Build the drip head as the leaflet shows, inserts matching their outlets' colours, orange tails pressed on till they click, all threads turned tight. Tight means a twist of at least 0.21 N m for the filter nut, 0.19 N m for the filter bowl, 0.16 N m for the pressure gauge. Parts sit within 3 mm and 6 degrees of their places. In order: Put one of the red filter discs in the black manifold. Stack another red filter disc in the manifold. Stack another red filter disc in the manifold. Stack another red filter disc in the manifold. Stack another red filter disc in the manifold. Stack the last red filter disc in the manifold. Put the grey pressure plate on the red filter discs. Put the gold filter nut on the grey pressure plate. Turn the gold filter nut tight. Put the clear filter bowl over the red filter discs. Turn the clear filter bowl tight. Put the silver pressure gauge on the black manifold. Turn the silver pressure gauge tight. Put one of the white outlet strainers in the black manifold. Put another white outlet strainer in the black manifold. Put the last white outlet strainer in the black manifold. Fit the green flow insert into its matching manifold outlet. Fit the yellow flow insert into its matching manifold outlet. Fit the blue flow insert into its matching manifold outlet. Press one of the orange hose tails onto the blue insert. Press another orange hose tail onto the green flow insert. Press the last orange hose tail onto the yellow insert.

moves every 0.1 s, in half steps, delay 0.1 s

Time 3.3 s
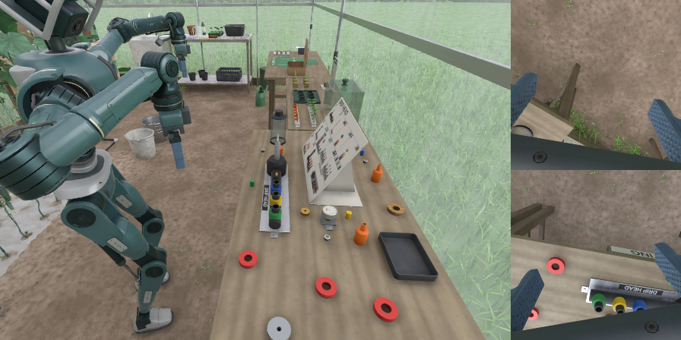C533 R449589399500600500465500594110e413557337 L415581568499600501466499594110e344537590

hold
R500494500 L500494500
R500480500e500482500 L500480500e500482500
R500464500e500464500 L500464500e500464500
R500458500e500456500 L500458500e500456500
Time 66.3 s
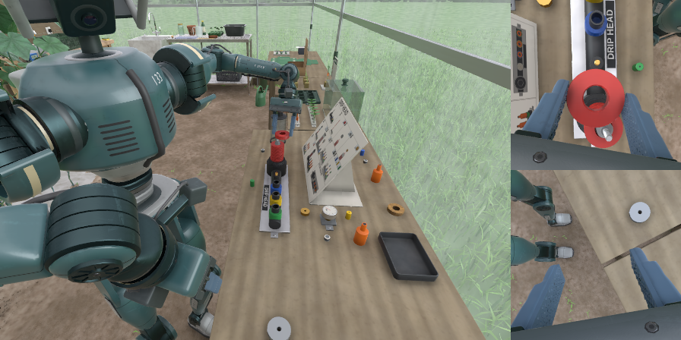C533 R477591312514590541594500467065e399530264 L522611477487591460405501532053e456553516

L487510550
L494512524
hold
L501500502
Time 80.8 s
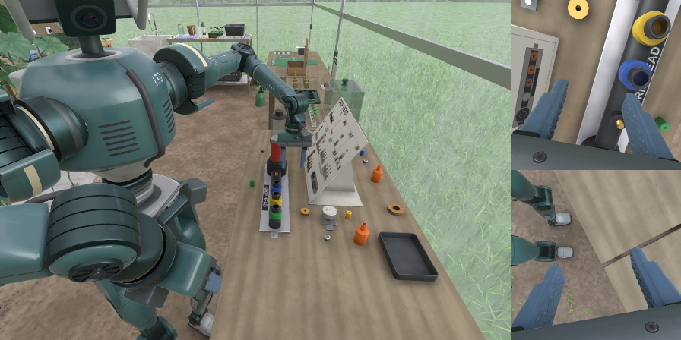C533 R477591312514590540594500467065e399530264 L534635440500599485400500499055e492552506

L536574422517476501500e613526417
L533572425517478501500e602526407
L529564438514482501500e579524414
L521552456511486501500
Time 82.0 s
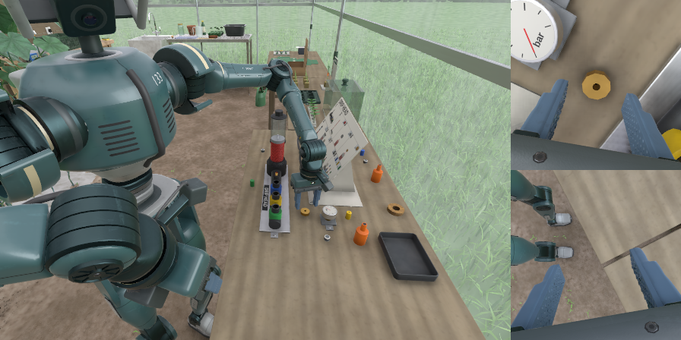C533 R477591312514590540594500467065e399530264 L542655421500600500402500479055e518560481

L498532501500502500490
L500536500
L500532500
L500520500
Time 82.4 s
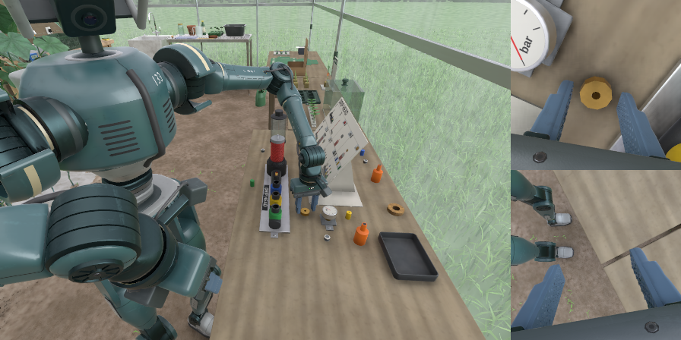C533 R477591312514590540594500467065e399530264 L542662421500600500402500480045e519563479

hold
hold
L500498500500500500479
hold
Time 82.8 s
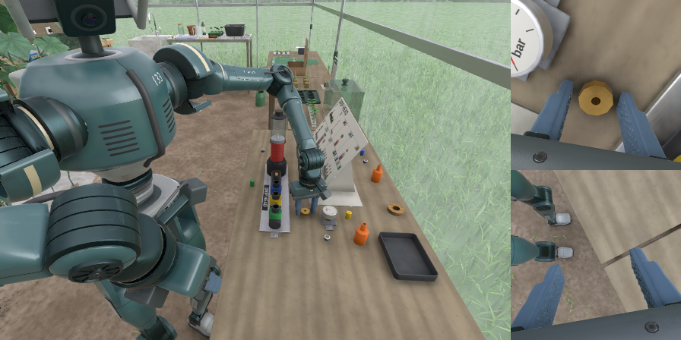C533 R477591312514590540594500467065e399530264 L542663421500600500402500480041e519563478

hold
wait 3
L500500500500500500491
L500496500500498500500
L497472503500494500500
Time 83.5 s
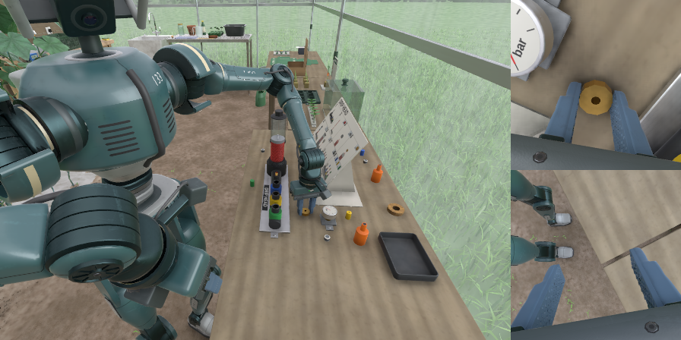C533 R477591312514590540594500467065e399530264 L542663421500600500402500480030e519563479

L497444508500488500500
L491418529500476500500
L485400550500466500500
L481396564500460500500
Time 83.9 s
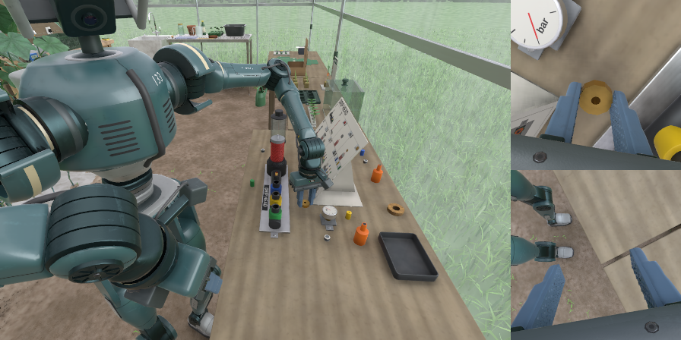C533 R477591312514590541594500467065e399530264 L540649426500600500406500467030e512557489

L476400570501460502500
L472406579501460502500
L468414585501460502500
L464424594500458503500
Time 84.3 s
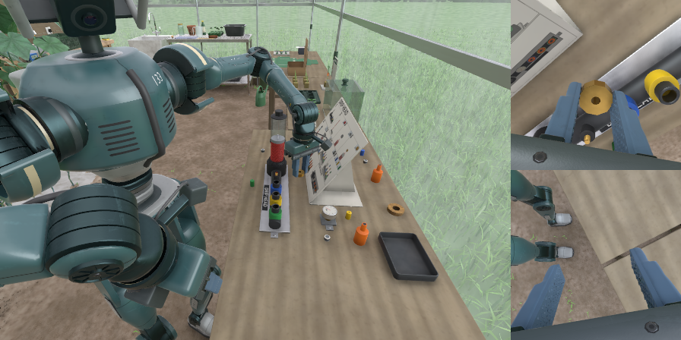C533 R477591312514590541594500467065e399530264 L535627442501600500420501440030e493552505

L461432599498458501500e385500550
L456442603500460500500e382506540
L453452605501460502500e381510530
L455468607501460502500e383506520
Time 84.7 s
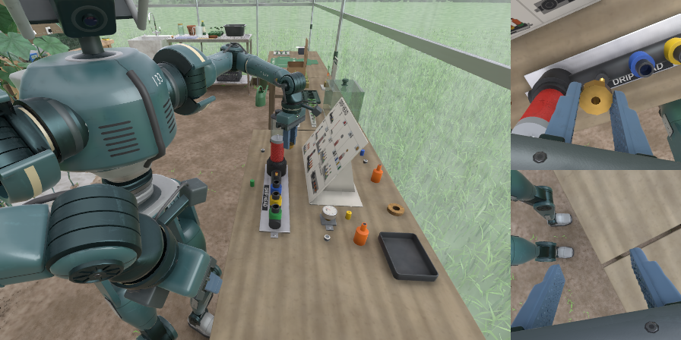C533 R477591312514590541594500467065e399530264 L527613463501600500442500418030e468552515

L453486603501462502500e394506509
L461498583501470502500e418504502
L473506557500480500500e443502498
L488506529500490500500
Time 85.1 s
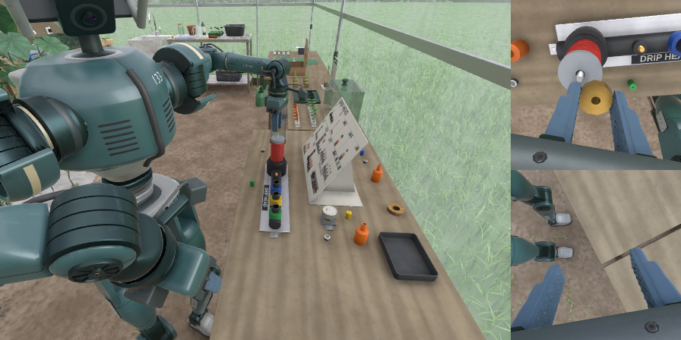C533 R477591312514590540594500467065e399530264 L519610482500600500463500407030e451553516

hold
hold
L500500500
L502502499
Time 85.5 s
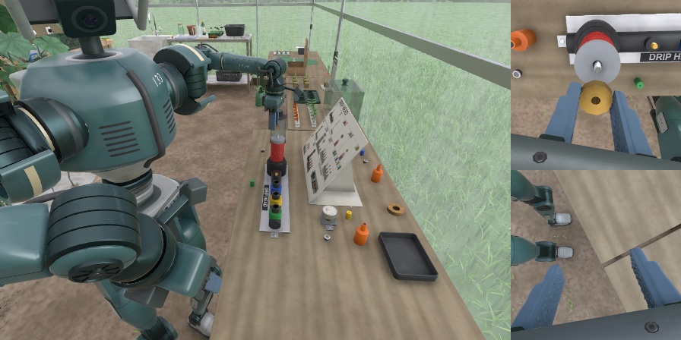C533 R477591312514590540594500467065e399530264 L517611485500600500467500406030e448553516

L515510495
L526518494
L522524495
L510524499
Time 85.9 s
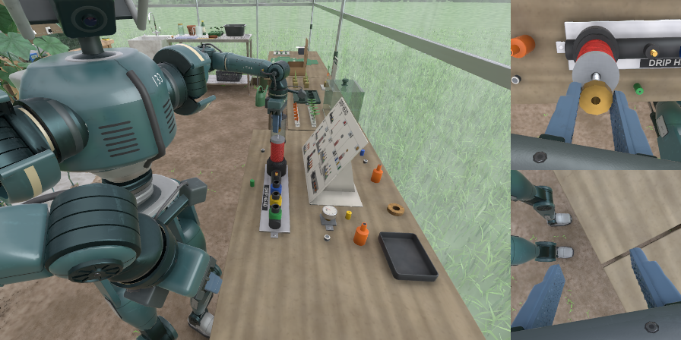C533 R477591312514590540594500467065e399530264 L521615484500600500467500406030e453553516

L501522502
L500520500
hold
L500504500
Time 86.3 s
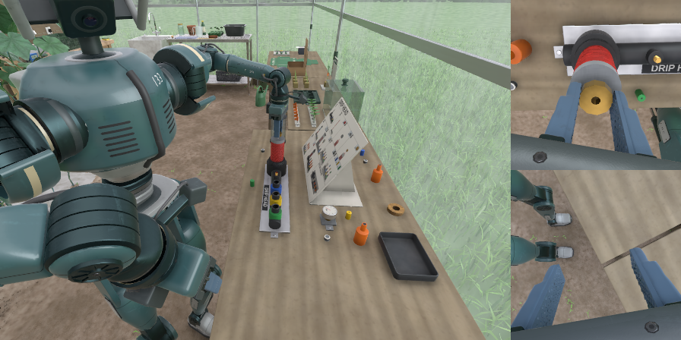C533 R477591312514590540594500467065e399530264 L521619484500600500467500406030e453553516

hold
hold
L500500500500520500500
L501500502502558499500
L501502502502586499500
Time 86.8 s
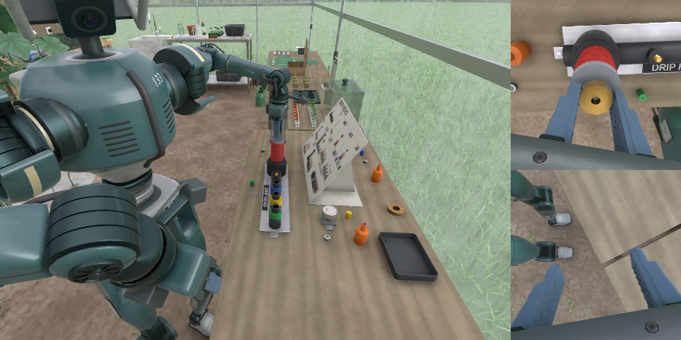C533 R477591312514590540594500467065e399530264 L521619484500600500456500410030e453552516

L501502502502594499500
L501502502502596499500
L501500502502596499500
L501502502500594497500
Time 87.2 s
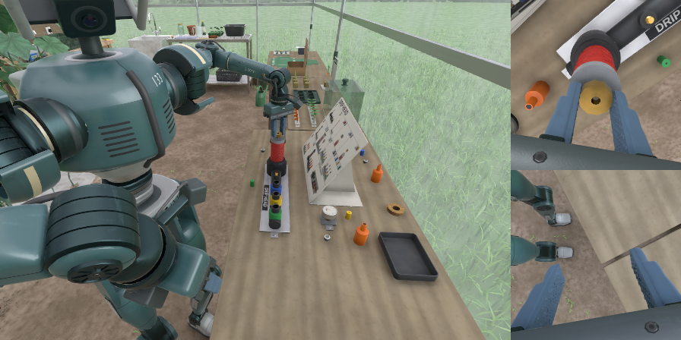C533 R477591312514590540594500467065e399530264 L521619484500600500412500452030e454550516

L501502502500596497500
L503500500500594497500
L503500500500596497500
L503502500500596497500
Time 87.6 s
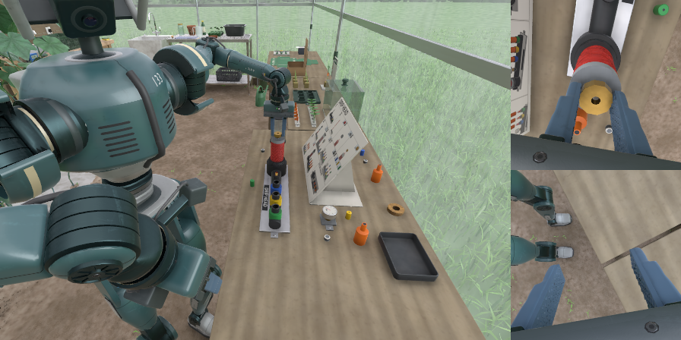C533 R477591312514590540594500467065e399530264 L521619484499600500404499529030e455546516

L503502500500594497500
L503500500499596496500
L503500500499596496500
L503502500500596497500
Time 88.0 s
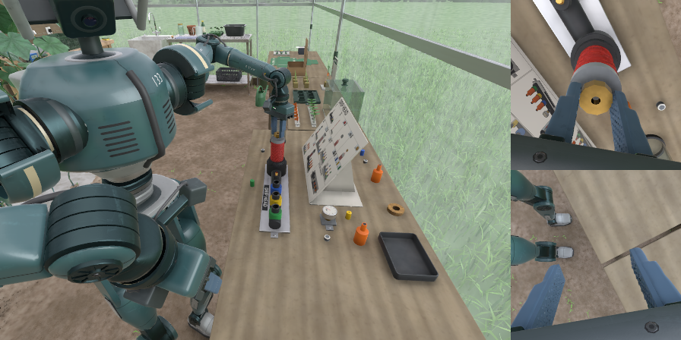C533 R477591312514590540594500467065e399530264 L521619484499600500447500585030e455544516

L503502500499596498500
L503500500499596498500
L503500500499566498500
L503500500499530498500
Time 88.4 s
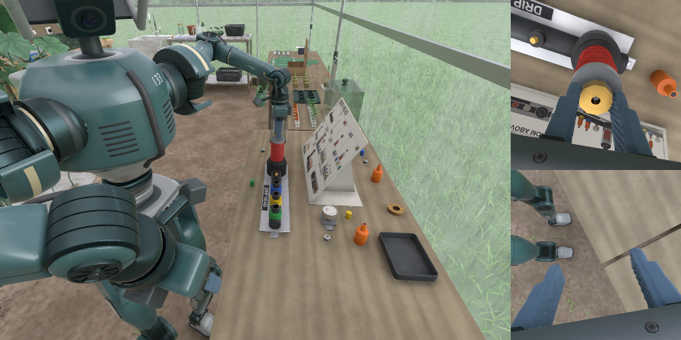C533 R477591312514590540594500467065e399530264 L521619484499600500513500599030e456542516

hold
hold
L503500500499498498511
hold
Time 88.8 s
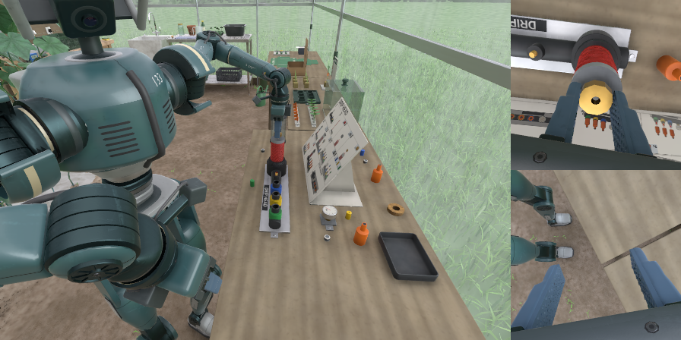C533 R477591312514590540594500467065e399530264 L521619484499600500520500598030e456542515

hold
hold
L500500500500486500500
L500500500500446500500e498506501
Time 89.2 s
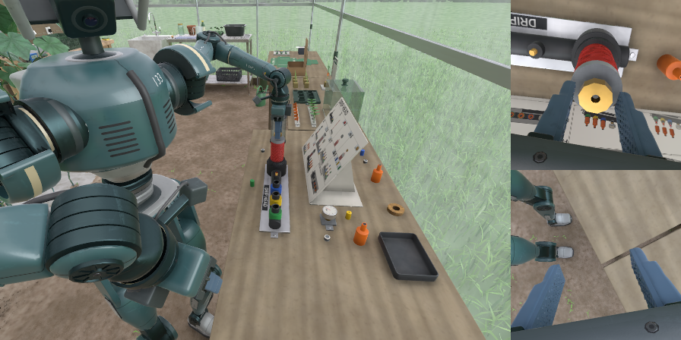C533 R477591312514590540594500467065e399530264 L521619484500600500519500598041e456542516

L500500500500410500500
L500502500500396500500e500504500
L499502498500392500500
L500500500500392500500e500506500
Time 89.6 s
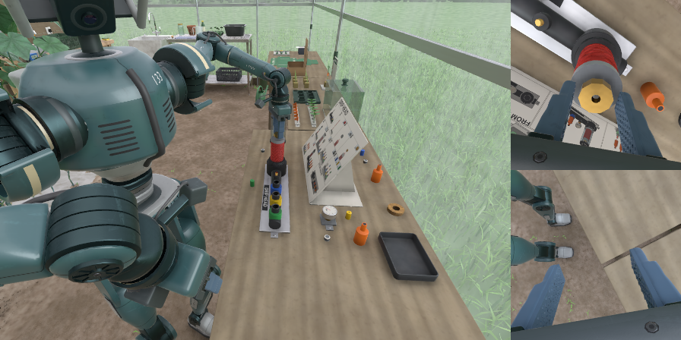C533 R477591312514590540594500467065e399530264 L521619484500600500455500589041e456543516

L498498501500390500500
L500500500500392500500e498504501
L500500500500392500500
L500500500500392500500
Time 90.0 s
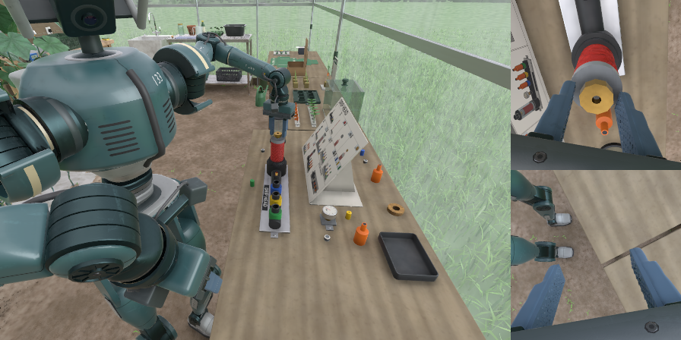C533 R477591312514590540594500467065e399529264 L521619484500600501404500529041e456543516

L500500500500392500500e504504499
L500500500500392500500
L500500500500392500500e500504500
L500500500500392500500
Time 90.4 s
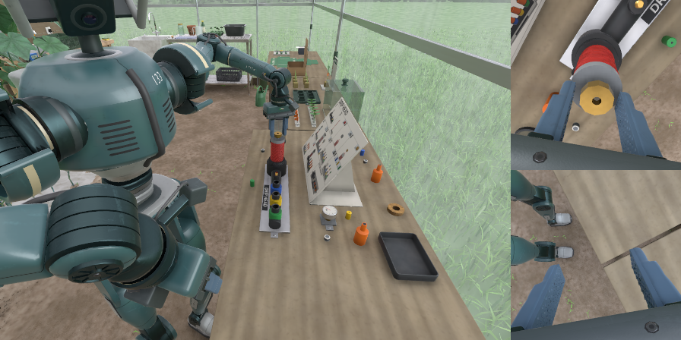C533 R477591312514590540594500467065e399530264 L521619484500600501413500450041e456544516

L500500500501392502500e501506502
L500500500501392502500
L500500500500392500500e500504500
L500500500500392500500
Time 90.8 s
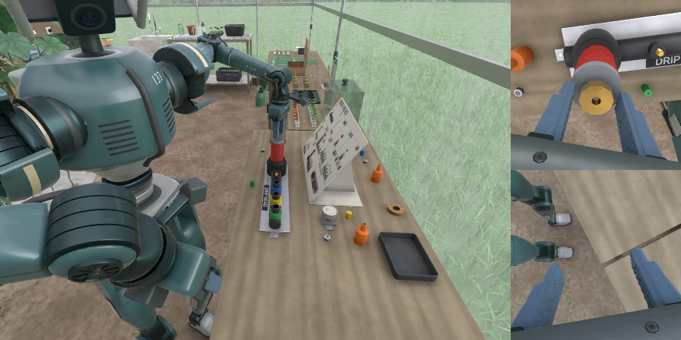C533 R477591312515590540594500467065e399529264 L521619484498600501466501406041e456544516

L500500500500392500500e496504501
L500500500500394500500
L500500500500394500500e496504501
L499500498500392500500
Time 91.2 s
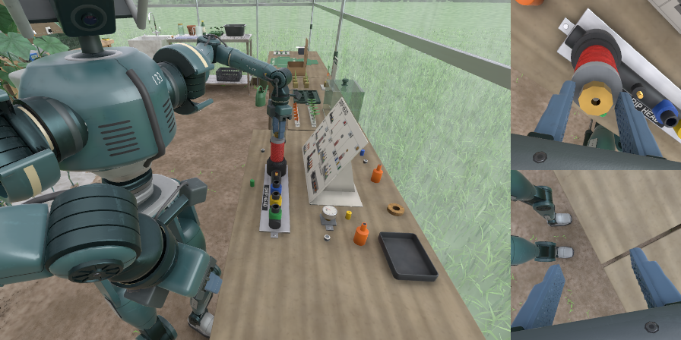C533 R477591312514590540594500467065e399529264 L521619485498600500553501415041e456545516

L499500498500392500500e497504500
L500500500501392502500
L500500500501390502500e500506500
L500500500500392500500
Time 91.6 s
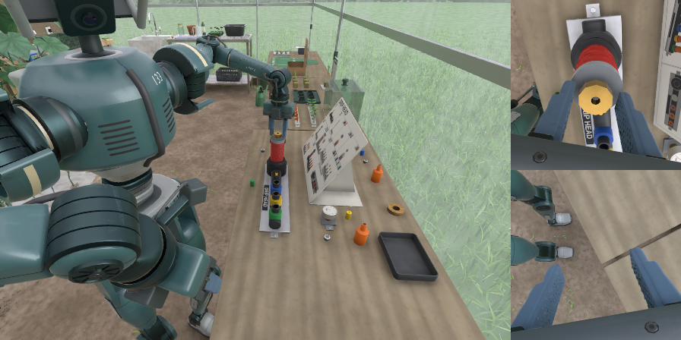C533 R477591312514590540594500467065e399530264 L521619484499600500598501480041e455546516

L500500500500392500500
L500500500500394500500e496502501
L502500499500406500500
L500500500498446501500
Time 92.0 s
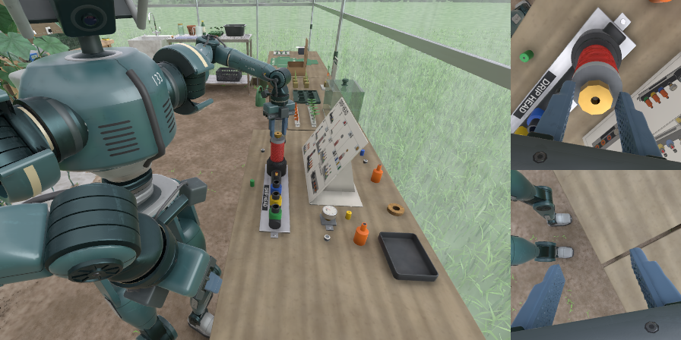C533 R477591312515590540594500467065e399529264 L521619484500600499583501556041e455546516

hold
L500500500500498500500
L502500499500500500479
hold
